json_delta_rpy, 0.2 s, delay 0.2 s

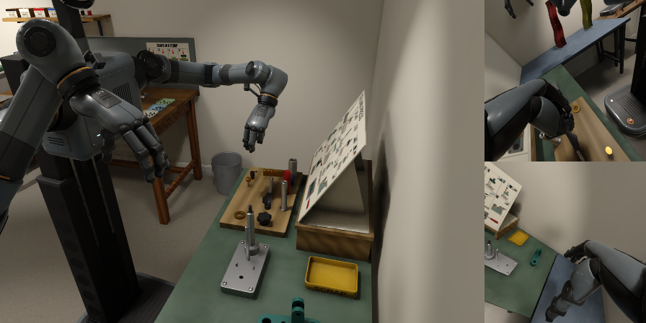R 466 -317 450, 0 0 -100, 100 0 0, 96, tips 17 -13 122, 29 106 123, 6 107 125, -18 107 121. L 464 223 227, -16 1 -99, -5 100 1, 13, tips 17 -30 123, 25 -60 124, 6 -61 124, -13 -42 57. Base. Camera 866 -736 742, -36 80 -48, 92 39 -4

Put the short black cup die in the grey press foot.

{"left": {"position": {"x": 11.8, "y": -46.9, "z": 9.1}, "rotation": {"roll": 2.5, "pitch": 0.9, "yaw": 7.8}, "grip": 0.00}}
